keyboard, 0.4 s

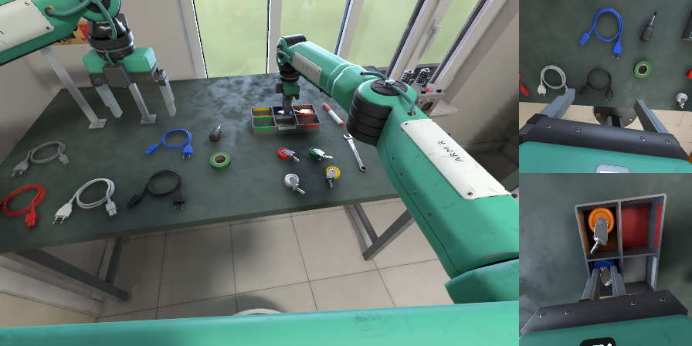R 98 475 701, 0 100 0, 17 0 -99, 20. L -255 287 422, 0 100 0, 100 0 4, 110. Camera 513, 0 77 64, 100 0 0

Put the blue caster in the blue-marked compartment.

R> r13 w1 z15
